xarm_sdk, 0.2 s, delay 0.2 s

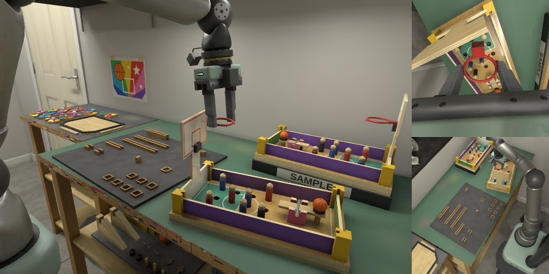R 442 -312 1066, -1 -13 -99, 99 -13 1, 56. Base. Camera -37 -621 1221, 76 56 -33, 60 -80 1
arm.set_servo_cartesian([441.6, -311.9, 1065.8, 179.7, 7.2, 82.2])
arm.set_gripper_position(429)
base.move(0.0, 0.0, 0.0)

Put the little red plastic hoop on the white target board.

arm.set_servo_cartesian([410.6, -312.5, 1042.1, 179.7, 8.2, 102.4])
arm.set_gripper_position(354)
base.move(0.0, -0.1, 0.0)
